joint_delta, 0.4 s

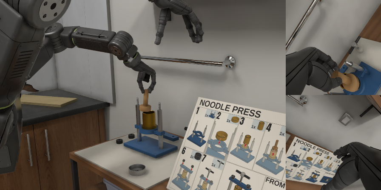R joints 157 29 -129 86 119 -71 42, 522 -158 461, 0 0 -100, 100 0 0, 81, tips 13 -10 103, 18 89 104, 3 90 105, -11 90 102, -24 88 86. L joints 131 45 -122 104 80 -71 65, 563 231 257, -3 12 -99, -99 -16 1, 11, tips 13 -26 104, 20 -49 105, 5 -49 105, -8 -35 48, -18 -35 43. Torso joints 638. Base. Camera 191 -936 515, 28 93 -22, 95 -30 -4

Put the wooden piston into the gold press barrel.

R501500500501500500501500 L480517481450483526445489t501488496i499507497m499507497r499499499l500500500 B500500500
